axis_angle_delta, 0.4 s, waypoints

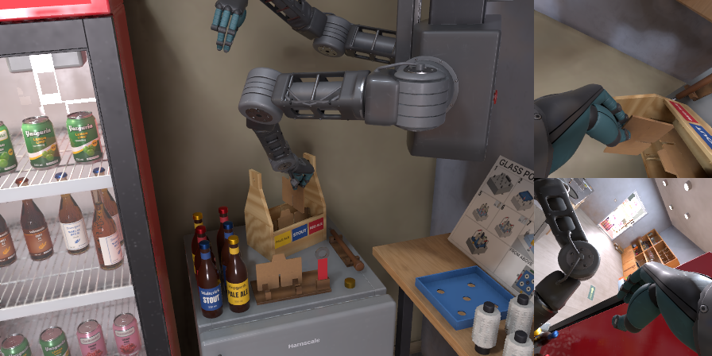R 495 145 703, 24 29 -93, -34 92 20, 30, tips 15 24 124, 23 69 125, 7 70 125, -10 40 66. L 454 -179 210, 38 -35 -86, 51 85 -12, 0, tips 14 -38 124, 23 -51 125, 7 -54 125, -10 -43 56. Base. Camera -74 1145 843, 40 -83 -39, -91 -41 -6

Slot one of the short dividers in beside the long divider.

right position: 0.0 0.0 0.0; gripper: 3.1; thumb: 0.0 0.0 0.0; index: 0.0 0.0 0.0; middle: 0.0 0.0 0.0; ring: 0.0 0.0 0.0
left position: -0.1 0.4 -0.7; rotation: -0.23 0.70 0.68 2.8; thumb: 0.2 -1.4 -0.5; index: -0.2 0.7 -0.3; middle: -0.1 0.5 -0.2; ring: 0.0 0.0 0.0
base: 0.0 0.0 0.0
